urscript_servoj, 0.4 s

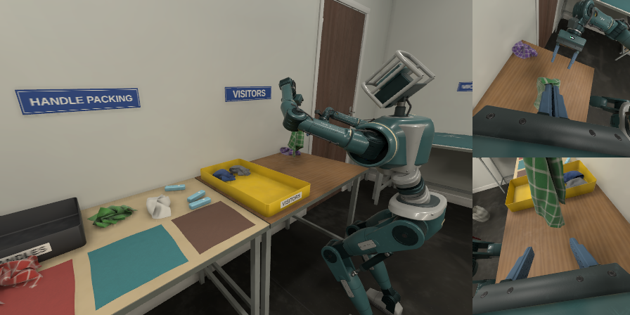R joints 78 44 -60 89 -63 75 -47, 507 -103 992, 0 77 -64, 100 0 0, 71. L joints 111 35 -76 75 -56 83 -29, 517 78 1157, 12 -66 -74, -98 -18 0, 2. Torso joints 287. Base. Camera -278 1157 1287, 75 -58 -30, -62 -79 -2
servoj([1.3556, 0.7754, -1.0532, 1.5595, -1.0940, 1.3169, -0.8203]) # right
rq_move(92) # right
servoj([1.9335, 0.6058, -1.3195, 1.3163, -0.9829, 1.4401, -0.5148]) # left
rq_move(250) # left
set_torso([0.287])
set_base([0.000, 0.000, 0.0000])

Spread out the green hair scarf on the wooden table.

servoj([1.3497, 0.7756, -1.0553, 1.5699, -1.0987, 1.3075, -0.8154]) # right
servoj([1.9116, 0.5393, -1.2918, 1.1736, -0.9316, 1.5593, -0.6991]) # left
rq_move(244) # left
